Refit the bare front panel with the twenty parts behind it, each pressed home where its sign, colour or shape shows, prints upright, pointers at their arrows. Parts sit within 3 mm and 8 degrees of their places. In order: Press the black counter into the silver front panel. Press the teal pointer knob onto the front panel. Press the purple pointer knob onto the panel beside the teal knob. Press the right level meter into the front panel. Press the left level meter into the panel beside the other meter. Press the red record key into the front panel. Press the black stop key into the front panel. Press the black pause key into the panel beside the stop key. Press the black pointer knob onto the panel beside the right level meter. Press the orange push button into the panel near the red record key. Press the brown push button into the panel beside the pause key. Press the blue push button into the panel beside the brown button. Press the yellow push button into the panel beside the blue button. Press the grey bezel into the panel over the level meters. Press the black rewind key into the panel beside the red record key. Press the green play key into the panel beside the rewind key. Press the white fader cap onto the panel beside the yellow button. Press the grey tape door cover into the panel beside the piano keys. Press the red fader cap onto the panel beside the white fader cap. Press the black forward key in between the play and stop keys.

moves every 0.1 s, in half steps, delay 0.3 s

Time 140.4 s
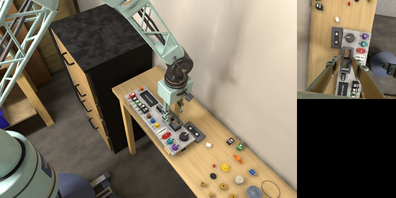C551 R521714397500600500419500442045e454534374

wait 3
R500510498
R500522498
R502524500
R500518500
R500512500500500500500
R500510500
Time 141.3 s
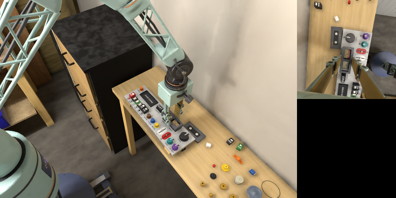C551 R521717397500600500419500442045e456536374

R500508500
R500508498
R500510500
R500512500
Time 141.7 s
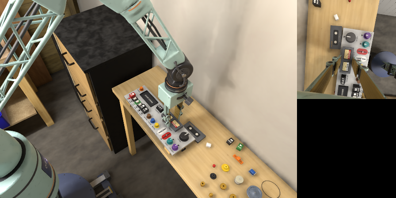C551 R521719397500600500419500442045e458538375

hold
hold
R500516500
R500520500
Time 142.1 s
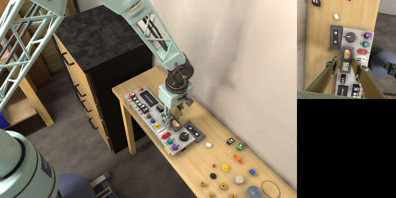C551 R521719397499600501419500442045e458538374

R500524500
R500526500
R500530500
R500534500
R500536500
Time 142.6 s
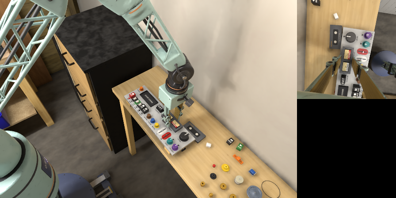C551 R521720397499600502419500442045e459538374

hold
hold
R500516498
R500496498
